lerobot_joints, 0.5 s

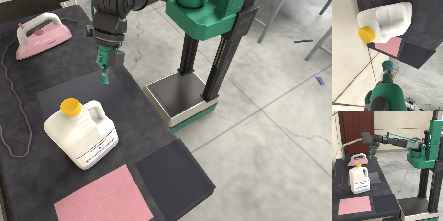R joints -35 106 119 142 0 -76 103, 712 463 1216, 41 29 -87, -82 -30 -49, 40. Torso joints 674. Camera 788 829 1618, -34 -44 -83, -84 55 6
{"j1.pos": -34.9, "j2.pos": 106.4, "j3.pos": 119.0, "j4.pos": 142.5, "j5.pos": 0.1, "j6.pos": -76.3, "j7.pos": 103.0, "grip.pos": 100, "t1.pos": 673.6}

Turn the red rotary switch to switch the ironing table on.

{"j1.pos": -42.5, "j2.pos": 104.3, "j3.pos": 64.6, "j4.pos": 87.1, "j5.pos": -1.1, "j6.pos": -70.5, "j7.pos": 90.7, "grip.pos": 100, "t1.pos": 673.6}
